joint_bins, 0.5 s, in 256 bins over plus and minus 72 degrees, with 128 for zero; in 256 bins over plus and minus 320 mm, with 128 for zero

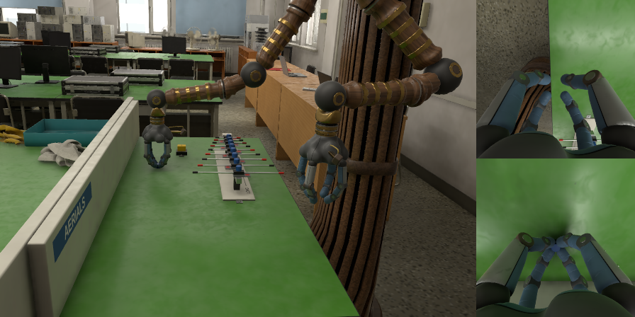R joints -11 27 1 54 0 -81 -42, 710 -124 21, 0 0 -100, 61 79 0, 12, tips 0 -16 176, 16 0 176, 0 16 176, -16 0 176. L joints -3 -52 39 133 30 -89 -152, 120 474 163, 0 0 -100, 61 79 0, 36, tips 0 28 179, 28 0 179, 0 -28 179, -28 0 179. Torso joints 636. Base. Camera 339 1572 624, 1 -95 -31, -100 -3 4

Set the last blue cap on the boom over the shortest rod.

130 118 128 154 128 112 125 0 128 128 128 128 128 127 128 128 127 128 128 127 128 128 128 128 128 128 128 47 128 128 128 128 128 128 128 128 128 128 128 128 128 128 128 128
